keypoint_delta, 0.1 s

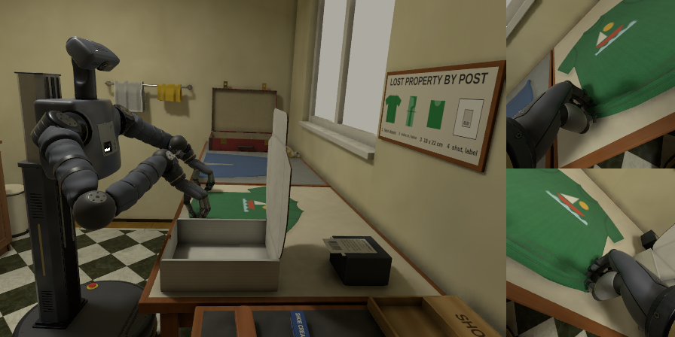R -177 428 1063, 0 100 0, 100 0 6, 2, tips 16 43 121, 21 59 124, 4 61 124, -12 60 122, -28 62 109. L -197 428 1359, 0 100 0, -100 0 -7, 4, tips 16 -41 121, 21 -59 124, 5 -61 124, -12 -60 122, -27 -62 109. Base. Camera 442, 1 23 97, 100 -5 0

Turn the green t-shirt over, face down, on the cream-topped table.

R501504500492500500503500500t499494502i500500501m500500500r500498500l500499500 L500503500493500500506501500t500505502i500498501m500499501r500501500l500501500 B500500500
